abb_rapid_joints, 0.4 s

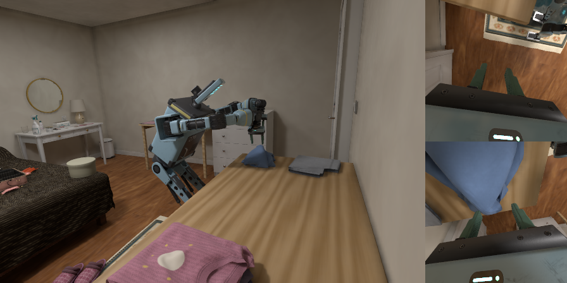R joints 130 0 -94 64 -75 76 -27, 570 94 914, 1 26 -97, -100 0 -1, 66. L joints 141 65 -98 96 -73 93 121, 512 379 959, 0 -17 -99, -100 0 0, 40. Torso joints 334. Base. Camera 1000 -1531 1333, -43 87 -24, 90 43 -4
T_ROB_R: MoveAbsJ [130.0,0.2,-93.9,64.5,-75.0,76.3,-26.6], vmax, fine, tool0;
T_ROB_R: g_MoveTo 65.6;
T_ROB_L: MoveAbsJ [140.8,65.1,-98.0,95.6,-73.1,93.3,121.2], vmax, fine, tool0;
T_ROB_L: g_MoveTo 40.3;
Set_torso [333.7];
Set_base [0.0,0.0,0.0];

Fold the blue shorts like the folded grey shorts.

T_ROB_R: MoveAbsJ [127.2,-1.2,-95.3,63.4,-76.8,73.9,-26.8], vmax, fine, tool0;
Set_base [-0.1,0.1,0.0];
